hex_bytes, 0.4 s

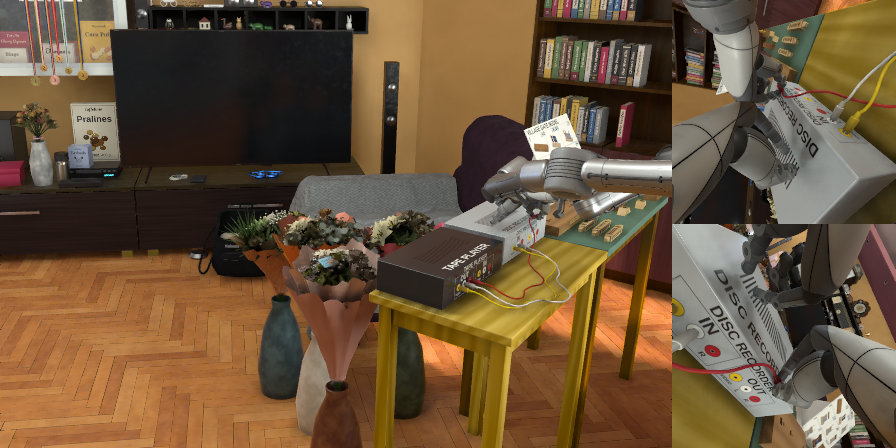R 610 689 2073, 20 79 57, -77 -24 59, 0, tips 17 39 135, 17 62 136, 7 48 70, -11 45 62. L 481 681 2003, -43 82 38, -67 0 -75, 7, tips 16 -34 134, 17 -67 136, 6 -47 80, -11 -44 71. Base. Camera 795, 0 33 94, 100 -1 0

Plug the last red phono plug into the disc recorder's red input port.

8237F6828800800800FFF8008087FC8037EA7F380080080080080080E800800800800800800EF4800800800800800800800800800800800800800800800
